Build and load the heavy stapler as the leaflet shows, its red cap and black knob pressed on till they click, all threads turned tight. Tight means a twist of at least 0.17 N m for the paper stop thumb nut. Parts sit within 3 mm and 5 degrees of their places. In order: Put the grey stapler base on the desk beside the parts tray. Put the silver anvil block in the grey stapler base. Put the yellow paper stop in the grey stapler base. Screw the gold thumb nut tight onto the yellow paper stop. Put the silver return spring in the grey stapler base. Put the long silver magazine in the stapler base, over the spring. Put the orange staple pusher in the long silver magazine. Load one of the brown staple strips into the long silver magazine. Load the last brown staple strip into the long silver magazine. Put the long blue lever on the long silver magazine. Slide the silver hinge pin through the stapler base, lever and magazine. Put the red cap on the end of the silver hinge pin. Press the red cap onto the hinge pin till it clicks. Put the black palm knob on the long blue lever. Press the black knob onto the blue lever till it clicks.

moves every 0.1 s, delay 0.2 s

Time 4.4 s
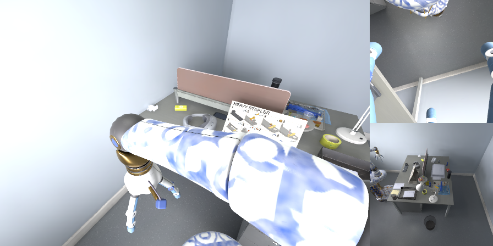C537 R473614311499600500401499486142t500418647i571541647m429541647e537536263 E493538

hold
B503502494
B511507480
B522512463
B530517449
B534519441
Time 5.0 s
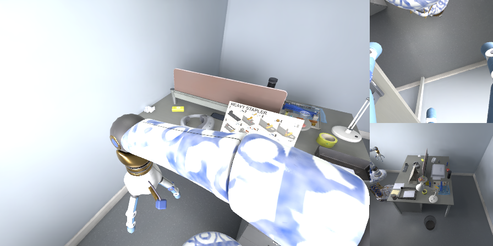C536 R473613311499600500401499486142t500418647i571541647m429541647e538536262 E493537

B534518441
B530516448
B521512462
B510506481
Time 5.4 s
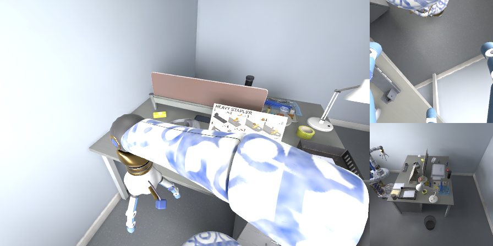C537 R473614310499600500401499486142t500418647i571541647m429541647e538536262 E493538

hold
hold
hold
hold
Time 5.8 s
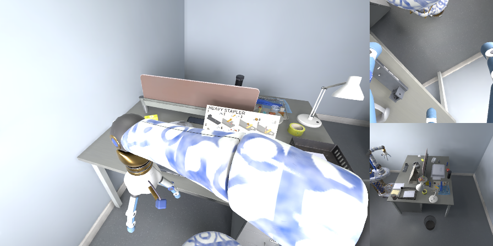C537 R473614311499600500401499486142t500418647i571541647m429541647e537536263 E493538

hold
R502506511500507500500
R504514523500515500500
R505519532500521500500
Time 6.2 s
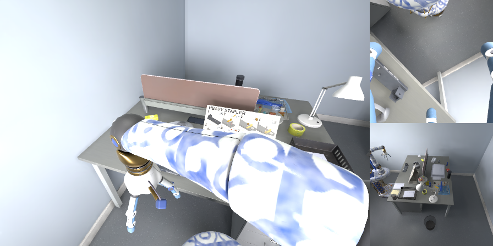C537 R473615312499600500401499490142t500418647i571541647m429541647e536536264 E493538

R506522536500525500500
R507524540500528500500
R507526543501529500500
R507527544501530500500
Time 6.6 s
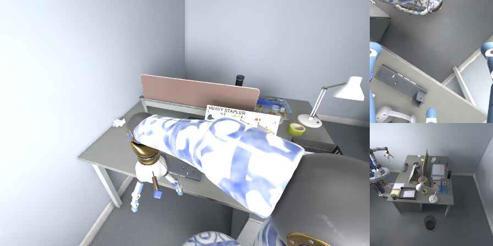C537 R475623325499600499402500521142t500418647i571541647m429541647e531536270 E493538

R508527544501530500500
R508526544501530500500
R507526544501531500500
R507527545501531500500
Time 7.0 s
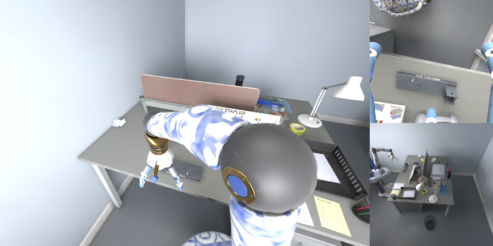C537 R477634345500600499421500561142t500418647i571541647m429541647e523538283 E493538

R507527545501530499500
R507527545501530499500
R507526544502530500500
R507526545502530500500
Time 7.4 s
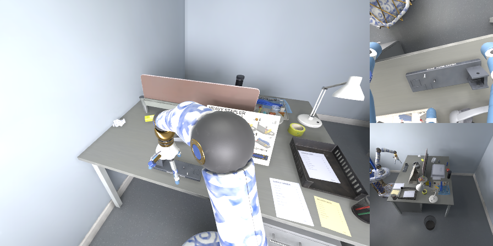C537 R480646364500600499457501590142t500418647i571541647m429541647e514545299 E493538

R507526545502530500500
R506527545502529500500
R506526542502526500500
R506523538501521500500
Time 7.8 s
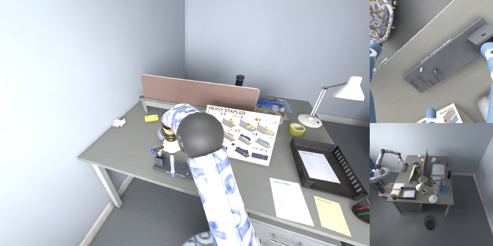C537 R483660386501600499506501600142t500418647i571541647m429541647e506559318 E493538

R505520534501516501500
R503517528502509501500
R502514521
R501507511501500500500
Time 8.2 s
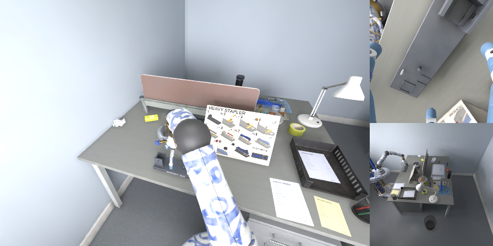C537 R485668400500600499530501596142t500418647i571541647m429541647e504569327 E493538

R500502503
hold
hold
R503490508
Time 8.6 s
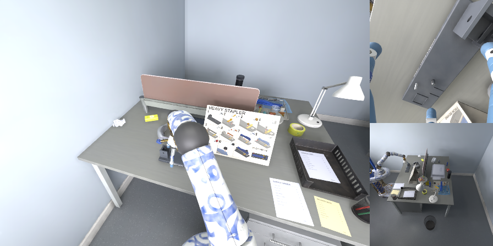C537 R486671404500600500530500595142t500418647i571541647m429541647e503575332 E493538

R506482516500499500500
R510488525
R511499531500499500500
R509510526500499500500
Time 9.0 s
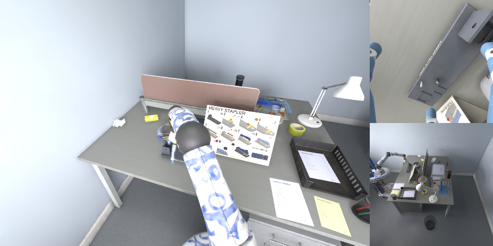C537 R488666410500600500529500596142t500418647i571541647m429541647e505578335 E493538

R506516516
R502511507
R501504502
hold
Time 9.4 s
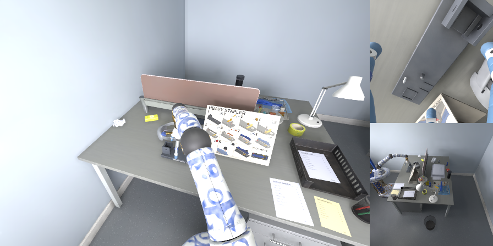C537 R491671418500600500529500596142t500418647i571541647m429541647e507587341 E493538

hold
R503500508
R507500515500501500500
R508500516
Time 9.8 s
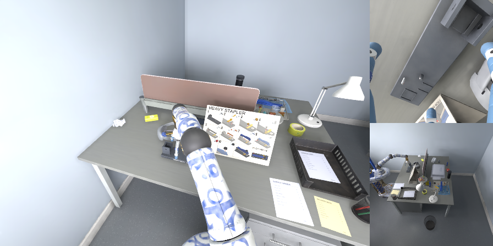C537 R491671419500600500529500596142t500418647i571541647m429541647e507588341 E493538

R506500514500501500500
R503500509
hold
hold
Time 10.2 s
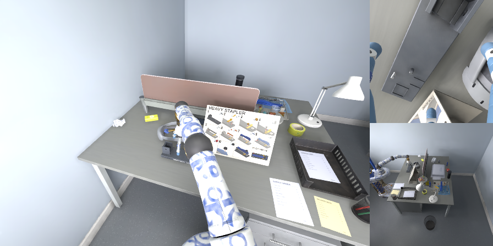C537 R494671425500600500530500595142t500418647i571541647m429541647e510598345 E493538

hold
R500512500
R500525499
R500532499
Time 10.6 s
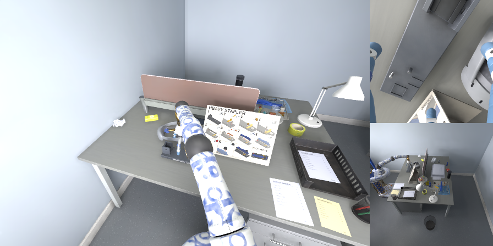C537 R494671425500600500530500595142t500418647i571541647m429541647e510600346 E493538

R500533500
R501530500501499500500
R501525500
R500518500
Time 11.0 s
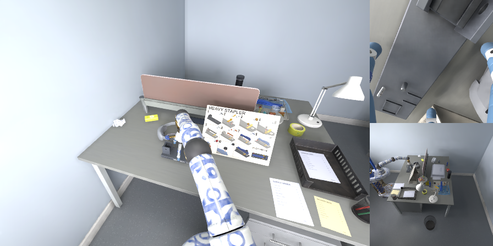C537 R494685425500600500530500595142t500418647i571541647m429541647e510605347 E493538

R500513500
R500507500
hold
hold
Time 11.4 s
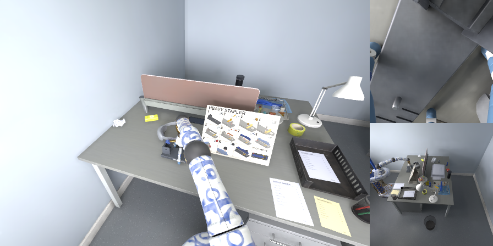C537 R494692425500600501529499596142t500418646i571541646m429541647e510608348 E493538

R500501499t500506500i495498500m504498500
R500499499
R500500500502500499500i495497500m504497500
R500502500503500498500t500505501i495497501m504498500
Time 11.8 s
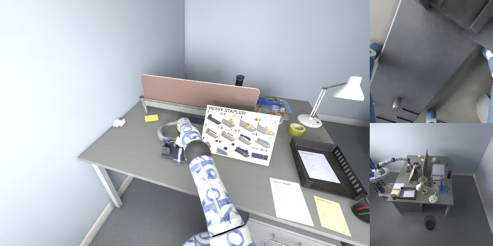C537 R494692425499600500529500596142t500419646i570541646m431540647e510608348 E493538

R500503500504500498500t500506501i495497500m504498500
R500505500504500498500i495497500m504498500
R500506500505500498500t500506501m504498500
R500507500505500498500t500507502i496497500m503498500
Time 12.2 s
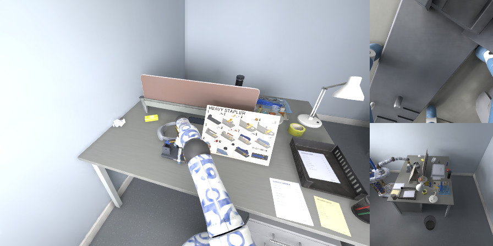C537 R494692425500600504529496595135t500421645i563537647m436537647e509605347 E493538

R500508500505500498500t500508502i496497500m503498500
R500509501505500497500t500508502i496497500m503498500
R501509501505500497500t500509502i495498500m503498500
R501510502t500509502i495498500m504498500
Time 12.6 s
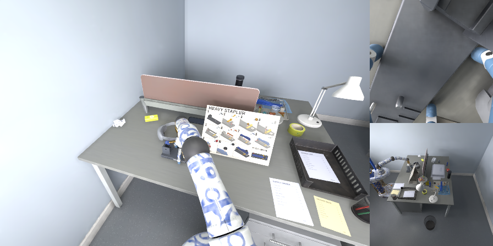C537 R493691425501600506530494595127t500422645i559534647m440535647e508602346 E493538

Rt500510502i495498500m504498500
Ri496497500m504498500
Rt500511502i496497500m504498500
Rt500512502i496497500m504498500
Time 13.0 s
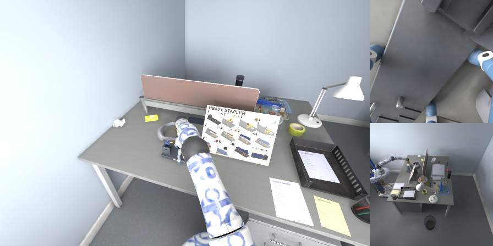C537 R494691425501600506530494595119t500423644i553531646m445532647e507601346 E493538

Rt500513503i495497500m504498500
R501507502t500513503i495497500m504498500
R501505503504500498500t500514503m504497500
R501503503503500499500t500515503i496497500m504497500
R501500503502499499500i496497500m504497500
R500498502t500509502i496496500m504497500
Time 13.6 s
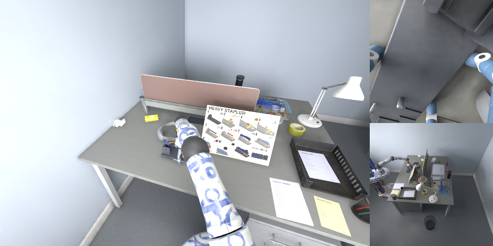C537 R494691425502600506530494595111t500424644i548529646m450529647e507601346 E493538

R501495503502500499500i496496500m499500500
R501493503500500500500i496496500
R501492502i496496500m498500500
R501493502500500500500i496496500
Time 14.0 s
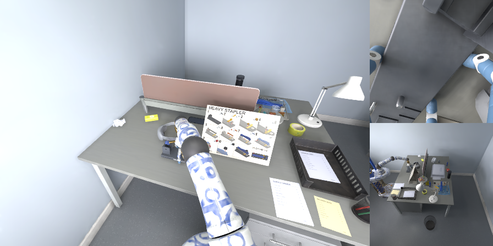C537 R494691425502600506530493595106t500425645i546528646m453528647e507601345 E493538

hold
hold
Ri497496500
hold
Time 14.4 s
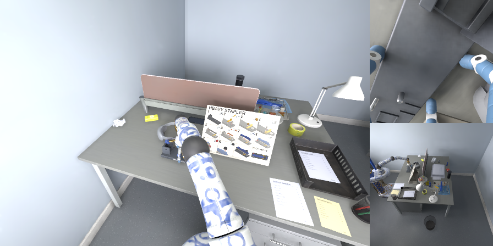C537 R494689425502600506530494595106t500425645i543527647m451528647e508601346 E493538

R501495501
R501491501i497496500
R501488501i497496500
R501486501i497496500
R500489501i496497500
Ri496497500
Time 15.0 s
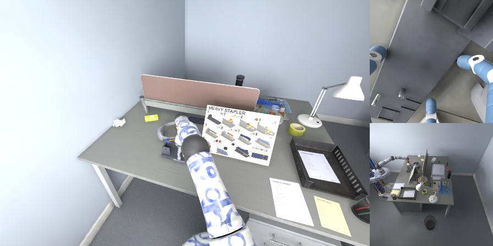C537 R494686425502600506530494595102t500428645i541524647m451528647e508599345 E493538

R500498500i496497500
Ri496497500
Ri495498500
Rt500503500i499500500m502499500
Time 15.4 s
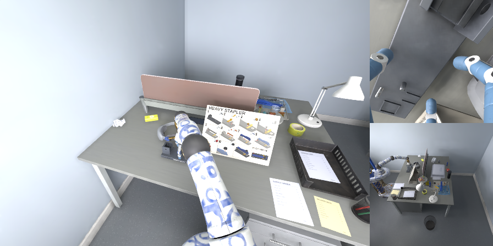C537 R494684425502600506529494595094t500434646i537521647m451528647e508598345 E493538

R500494500499500500500t500506500i517510500m497502500
R500486500498500501500t500500501i523513500m492505500
R500480500498500501500t500492500i525514499m487508500
R500478500497500501500t500485500i521512499m485509500
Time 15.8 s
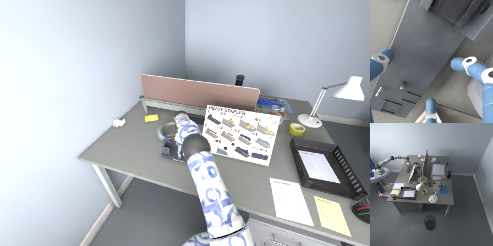C537 R494683425502600505529495595092t500437646i536521647m451528647e508598345 E493538

R500480500t500484499i518510499m484509499
R500483500498500501500t500488500
R500487500t500494500m494503500
R500495500499500500500
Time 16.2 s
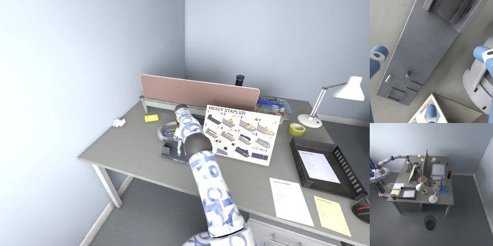C537 R494674425501600502529498596135t500424647i565538647m435538647e510597345 E493538

hold
hold
R500501500
R500511500
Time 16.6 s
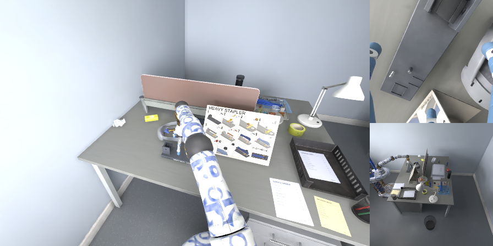C537 R494671425500600500529500596142t500418647i571541646m428541647e510598346 E493538

R500522500500501500500
R499529500
R499531500
R499529500
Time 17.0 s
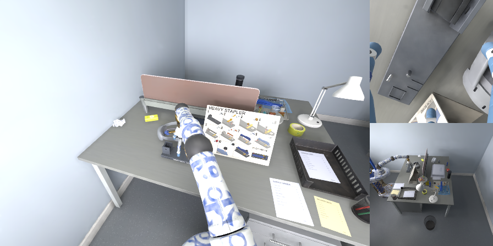C537 R494676425500600500530500595142t500418647i571541646m429541647e510600346 E493538

R500525500
R500519500
R500513500
R500508500
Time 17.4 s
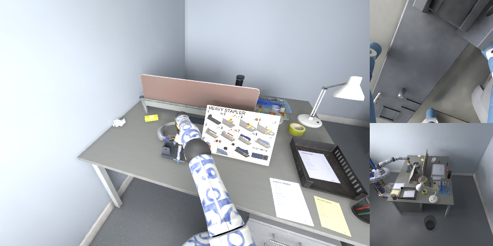C537 R493688425500600500530500595142t500418647i571541646m429541647e510607347 E493538

hold
hold
Rt500503500i497498500m503499500
Rt500506500i495497500m505498500
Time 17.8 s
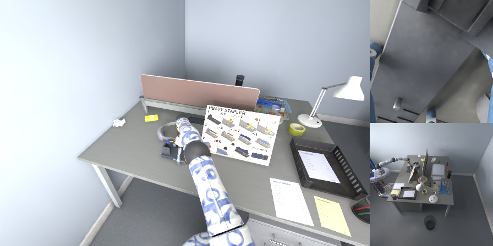C537 R493692425500600500530500595142t500418646i571541646m429541647e510609348 E493538

hold
Rt500505500i495497500m503498499
Rt500504500i494497500m503498499
Ri494497501m503498500
Rt500499501i494497501m504497500
Ri493496501m504497500
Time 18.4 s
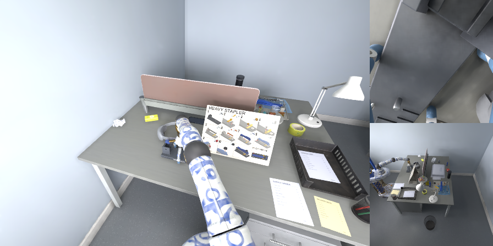C537 R493692425500600500530500595135t500423646i565538646m436537647e510609348 E493538

Rm504497500
Ri494497501m504498500
Ri494497501m504498500
Rm504498500
Rt500501500m504498500
Ri495497500m504498500
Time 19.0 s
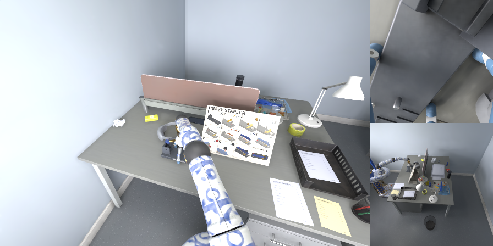C537 R493692425500600501530500595127t500421647i560534646m442533647e510608348 E493538

Ri495497500m504497500
Ri495497500m504497500
Ri494497501m504497500
Ri494497501m505498500
Ri494496501m505498500
Rm505498500
Ri495497500m505497500
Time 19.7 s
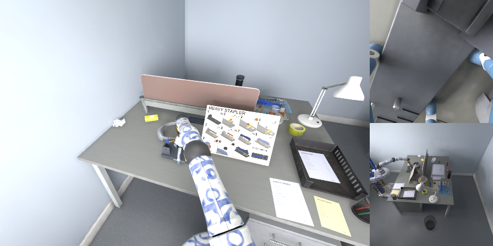C537 R493692425500600501530499595117t500421646i555532646m451528646e510608348 E493538

Ri495497500m504497500
Ri494497500m504497500
Ri494497500m504497500
Ri494497501m504497500
Ri494497501m504497500
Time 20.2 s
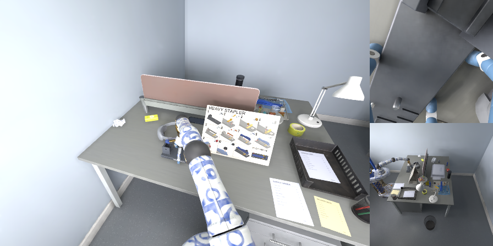C537 R493692425500600501530499595109t500420646i550528646m456526647e510608348 E493538

Ri494497501m504497500
Rm504497500
Rm499499500
hold
Ri495497500
hold
hold
Ri495497501
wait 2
Ri496497500
hold
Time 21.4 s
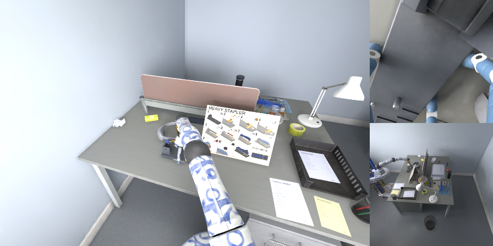C537 R493691426499600501530499595106t500420646i545526647m457526647e510608348 E493538

hold
Ri496497500
hold
Ri496497500
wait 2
Ri496497500
Rt500520502i489493499m511493499
Rt500542500i465479489m535479488
Rt500560494i447469472m552469471
Rt500564490i448466466m549465466
R501501501501500499500t500564489i466464473m532464473
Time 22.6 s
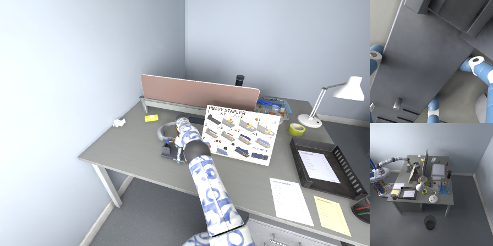C537 R493692425500600501530499595088t500425645i533526645m470526645e510608348 E493538

R501501500503500499500t500562491i477468480m523468479
R501502499504500498500i485470485m517469483
R501503499504500498500t500563492i485469484
R501504500505499498500i484467483m517467481
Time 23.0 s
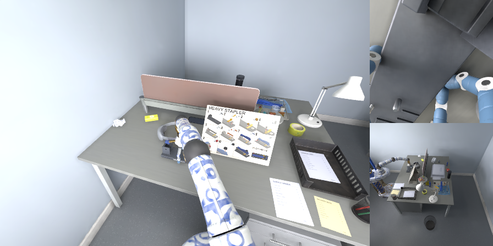C537 R493692425500600503531497595069t500425643i508525639m491525639e509607347 E493538

R501505500505499498500i483466482m517466480
R501506500505500498500e490491495
R501507500505499498500i484466480m517465479
hold
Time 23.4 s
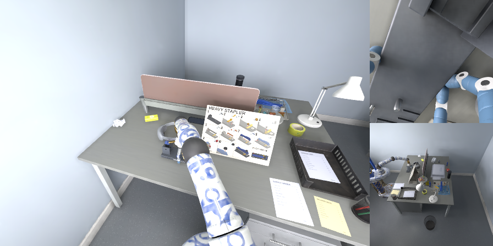C537 R493692425501600506531494595069t500425643i509525640m492525640e508603346 E493538

hold
hold
R501504500504499498500i485465481m516465480
R501502500
R500499500503499498500
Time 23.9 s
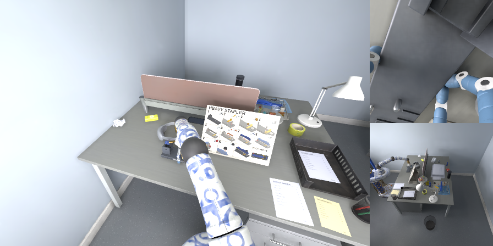C537 R493692425501600506531494595069t500425642i509524640m492524640e507603346 E493538

R500497500502499499500
R499494500502499499500
R499492500501499499500i486465481m515464479
R499490500500499500500
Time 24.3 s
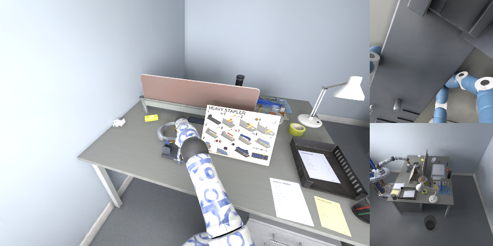C537 R494692425501600505531494595069t500425642i509524640m491524640e507603345 E493538

R499488500
Ri480470479m520469478
hold
R500487499
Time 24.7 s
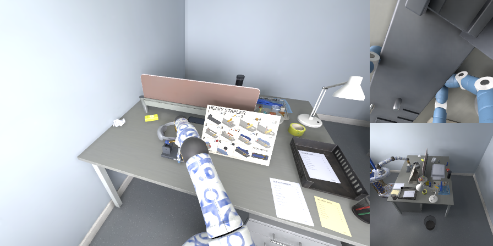C537 R494691425502600506531494595068t500424642i509524640m491524640e507602345 E493538

R500487498498500501500
hold
hold
hold
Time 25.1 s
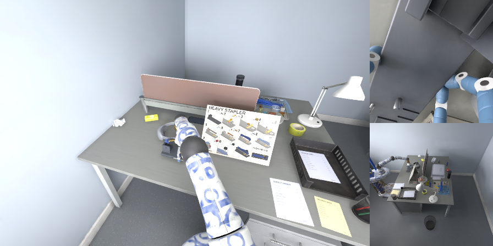C537 R493689425502600506530494595068t500425642i508524640m492524640e507601345 E493538

hold
R501492498498500500500
R501492497
hold
